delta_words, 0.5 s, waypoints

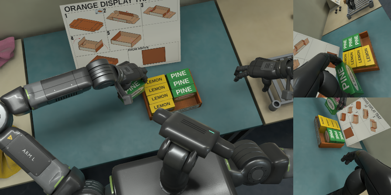R 376 1023 461, 0 100 0, -90 0 45, 88, tips 15 -5 124, 24 99 125, 6 98 125, -10 40 66, -22 39 59. L -45 1007 437, -5 100 -4, -77 -6 -64, 85, tips 15 3 125, 24 -97 125, 7 -97 125, -10 -42 56, -22 -42 51. Base. Camera 1939, 1 93 37, 100 -1 0

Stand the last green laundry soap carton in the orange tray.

R right 0 tipaway 0 open 1t500500500i500500500r500500500l500500500 L right 208 down 11 near 6 tipnear 2 cw 23 tipleft 4 close 15t501482502i499508501m500509500r500500501l500500500 B500500500
